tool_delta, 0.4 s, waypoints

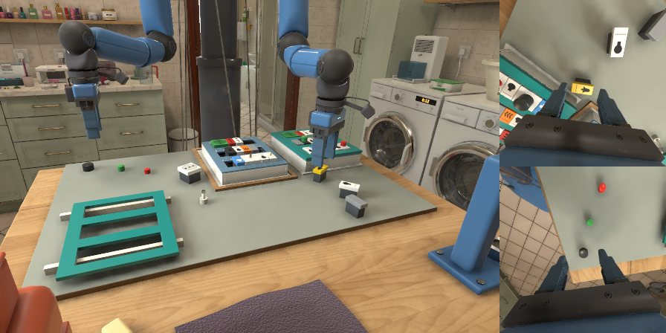R -400 263 790, 0 100 0, 34 0 -94, 58. L 195 308 743, 0 100 1, -61 1 -79, 58. Base. Camera 386, 1 41 91, 100 -2 0

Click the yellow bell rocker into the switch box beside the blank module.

R500500500 L500500519500500500500 B500500500
